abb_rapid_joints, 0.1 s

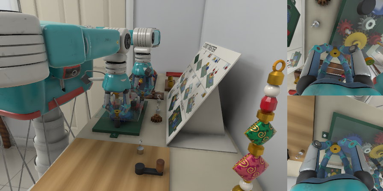R joints 89 48 -71 118 94 -89 20, 380 -115 65, 0 0 -100, 36 93 0, 19, tips 0 -16 123, 17 0 122, 0 16 123, -16 0 122. L joints 89 40 -69 110 -88 93 -20, 403 83 66, 0 0 -100, -29 -96 0, 20, tips 0 16 122, 16 0 122, 0 -17 122, -17 0 122. Torso joints 326. Base. Camera 595 -604 314, -24 91 -34, 96 27 3
T_ROB_R: MoveAbsJ [89.2,47.6,-71.3,118.2,94.0,-88.9,20.3], vmax, fine, tool0;
T_ROB_R: g_MoveTo 19.5;
T_ROB_R: Set_thumb [0.0,-16.5,122.6];
T_ROB_R: Set_index [17.3,0.0,122.1];
T_ROB_R: Set_middle [0.0,16.4,122.9];
T_ROB_R: Set_ring [-15.8,0.0,122.4];
T_ROB_L: MoveAbsJ [88.5,40.3,-68.7,109.6,-88.0,92.6,-19.8], vmax, fine, tool0;
T_ROB_L: g_MoveTo 19.6;
T_ROB_L: Set_thumb [0.0,16.1,122.4];
T_ROB_L: Set_index [16.3,0.0,121.9];
T_ROB_L: Set_middle [0.0,-16.9,122.4];
T_ROB_L: Set_ring [-16.8,0.0,122.0];
Set_torso [325.8];
Set_base [0.0,0.0,0.0];

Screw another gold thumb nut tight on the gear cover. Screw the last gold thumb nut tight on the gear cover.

T_ROB_R: MoveAbsJ [89.6,47.5,-71.6,118.3,94.2,-88.7,50.0], vmax, fine, tool0;
T_ROB_R: g_MoveTo 4.6;
T_ROB_R: Set_thumb [0.0,-0.2,114.0];
T_ROB_R: Set_index [-4.5,0.0,109.8];
T_ROB_R: Set_middle [0.0,-9.6,106.9];
T_ROB_R: Set_ring [6.6,0.0,109.1];
T_ROB_L: MoveAbsJ [88.1,40.3,-68.2,109.5,-88.2,93.1,-49.9], vmax, fine, tool0;
T_ROB_L: g_MoveTo 4.9;
T_ROB_L: Set_thumb [0.0,-0.8,113.0];
T_ROB_L: Set_index [-6.1,0.0,108.8];
T_ROB_L: Set_middle [0.0,7.7,107.4];
T_ROB_L: Set_ring [5.6,0.0,108.4];
Set_base [0.1,0.0,0.0];
